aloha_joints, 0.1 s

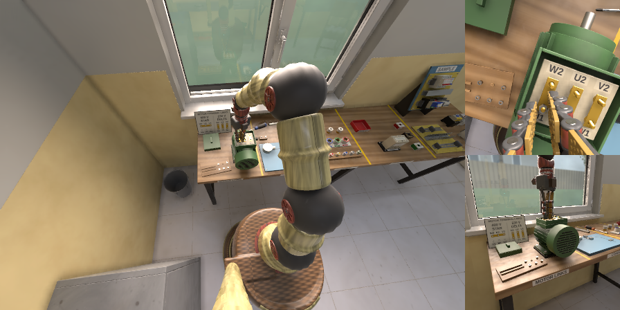R joints -8 18 25 93 0 44 166, 600 80 206, -1 0 -100, 38 -93 0, 14. Torso joints 254. Camera 46 185 950, 51 -6 -86, -11 -99 0
[-0.137, 0.317, 0.431, 1.620, 0.001, 0.775, 2.891, 0.11, 0.254]

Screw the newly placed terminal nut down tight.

[-0.135, 0.310, 0.431, 1.621, 0.002, 0.780, 2.405, 0.11, 0.254]
